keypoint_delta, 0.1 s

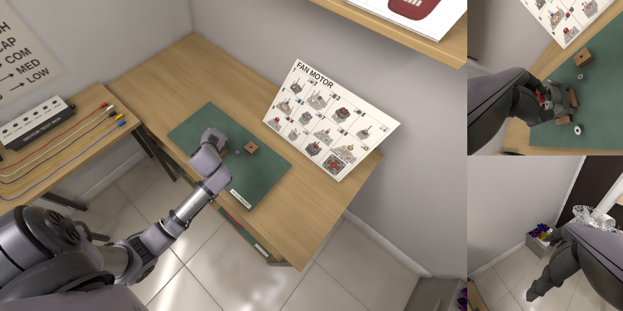R 430 587 -134, 12 94 32, 94 0 -35, 96, tips 15 -12 123, 26 105 124, 5 106 125, -16 106 122, -40 102 103. L -76 729 404, -26 93 25, -43 13 -89, 10, tips 15 -29 124, 22 -65 126, 5 -44 73, -11 -40 65, -27 -37 59. Base. Head 43 63. Camera 833, 0 89 45, 100 0 0

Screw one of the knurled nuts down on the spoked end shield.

R500500500499500501499501501 L503499501496499502490500494t500496500i500504500m500500502r500500501l500500501 B500500500
